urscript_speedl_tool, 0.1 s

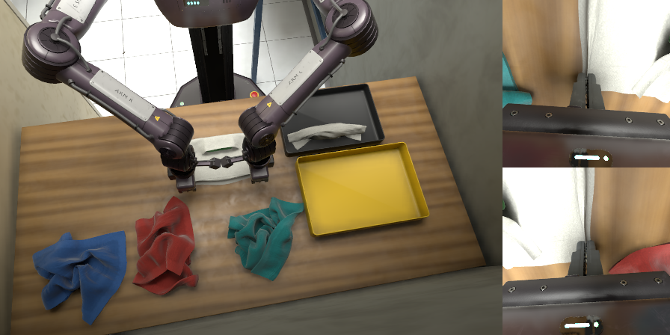R -151 993 299, 0 100 -1, 15 -1 -99, 2. L 47 992 328, 0 100 -1, -15 1 99, 2. Base. Camera 1012, 3 94 33, 100 -3 0

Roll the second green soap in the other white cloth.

speedl(in_tool([0.003, -0.033, -0.082, -0.21, -0.02, 0.00]), a=5) # right
rq_move(246) # right
speedl(in_tool([-0.004, 0.035, -0.082, 0.21, -0.05, 0.01]), a=5) # left
rq_move(247) # left
set_base([0.000, 0.000, 0.00])
